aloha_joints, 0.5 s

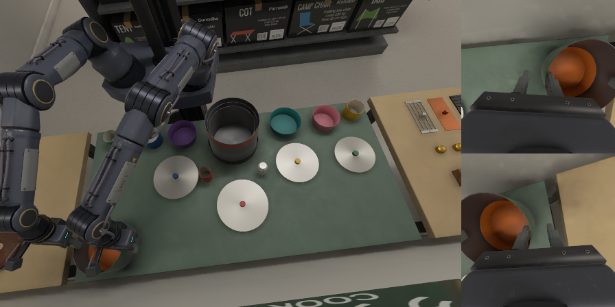R joints -11 75 -22 36 1 57 2, 738 -144 107, 26 2 -97, 4 -100 -1, 37. L joints -14 80 -2 28 -24 63 23, 731 43 108, 26 0 -97, 3 -100 0, 36. Torso joints 544. Base. Camera 691 396 831, -39 -8 -92, -9 99 -4
[-0.252, 1.404, -0.028, 0.494, -0.422, 1.097, 0.402, 0.33, -0.199, 1.307, -0.389, 0.624, 0.023, 0.996, 0.039, 0.34, 0.544, 0.000, 0.000, 0.000]

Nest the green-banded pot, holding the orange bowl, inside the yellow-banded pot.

[-0.245, 1.392, -0.030, 0.511, -0.424, 1.091, 0.400, 0.32, -0.192, 1.301, -0.390, 0.631, 0.021, 0.994, 0.032, 0.33, 0.544, 0.000, 0.000, 0.000]
